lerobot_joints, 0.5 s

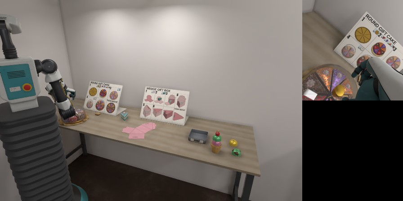R joints -12 10 133 -26 -101 55, 299 -350 192, 1 -3 -100, 49 -87 3, 33, tips 15 13 124, 15 79 125, 7 44 69, -10 40 62, -22 40 56. Torso joints 460. Base. Camera -1393 17 789, 75 -56 -36, -60 -80 -1
{"j1.pos": -12.4, "j2.pos": 9.8, "j3.pos": 132.9, "j4.pos": -25.6, "j5.pos": -101.0, "j6.pos": 54.5, "grip.pos": 35, "thumb_x.pos": 15.1, "thumb_y.pos": 13.4, "thumb_z.pos": 123.7, "index_x.pos": 15.0, "index_y.pos": 78.8, "index_z.pos": 125.1, "middle_x.pos": 6.7, "middle_y.pos": 44.4, "middle_z.pos": 69.4, "ring_x.pos": -10.1, "ring_y.pos": 40.1, "ring_z.pos": 61.5, "little_x.pos": -21.5, "little_y.pos": 39.7, "little_z.pos": 55.9, "t1.pos": 460.0, "forward.pos": 0.0, "left.pos": 0.0, "turn_left.pos": 0.0}

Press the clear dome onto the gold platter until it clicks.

{"j1.pos": -8.6, "j2.pos": 11.8, "j3.pos": 137.0, "j4.pos": -23.6, "j5.pos": -108.6, "j6.pos": 51.5, "grip.pos": 32, "thumb_x.pos": 15.2, "thumb_y.pos": 15.3, "thumb_z.pos": 124.2, "index_x.pos": 15.1, "index_y.pos": 79.4, "index_z.pos": 125.0, "middle_x.pos": 6.5, "middle_y.pos": 43.8, "middle_z.pos": 74.2, "ring_x.pos": -10.1, "ring_y.pos": 40.2, "ring_z.pos": 65.5, "little_x.pos": -21.4, "little_y.pos": 39.5, "little_z.pos": 58.8, "t1.pos": 460.0, "forward.pos": 0.0, "left.pos": 0.0, "turn_left.pos": 0.0}
